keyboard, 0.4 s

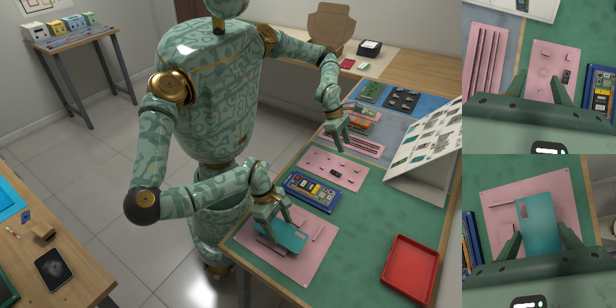R 118 707 436, 37 88 -29, -61 0 -79, 73. L 398 672 768, 38 86 -33, -64 0 -76, 50. Base. Camera 752, -3 67 74, 100 4 0

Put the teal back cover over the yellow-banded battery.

R> d54 r10 w72 x3
